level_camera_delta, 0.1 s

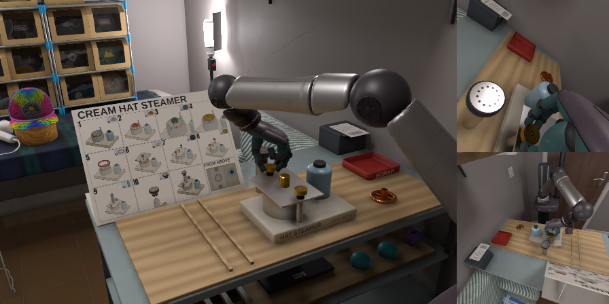R 93 459 956, 0 100 0, 97 0 25, 22, tips 15 28 124, 24 65 125, 6 66 125, -10 40 64, -21 39 58. Base. Camera 586, -1 40 92, 100 2 0

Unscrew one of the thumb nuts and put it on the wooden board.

R500500500500478500485t501512497i499494498m500494498r500500497l501500498 B500500500
